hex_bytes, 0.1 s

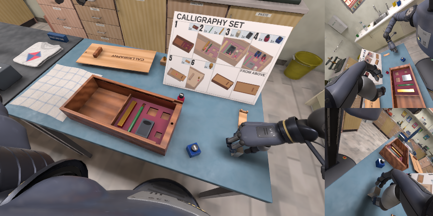R 259 462 149, 0 100 0, -98 0 20, 31, tips 15 24 124, 23 69 125, 6 70 126, -10 40 66, -21 39 59. L -161 87 299, -1 100 0, -100 -1 -4, 24, tips 16 -27 124, 24 -67 125, 7 -67 125, -10 -40 66, -21 -39 60. Base. Head 16 56. Camera 510, 0 82 57, 100 0 0

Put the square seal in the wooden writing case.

800800800800800800CD38008008008007E4800800800800800800800800800800800800800800800800BEA800800800800800800800800800800800800800800800800800800800800
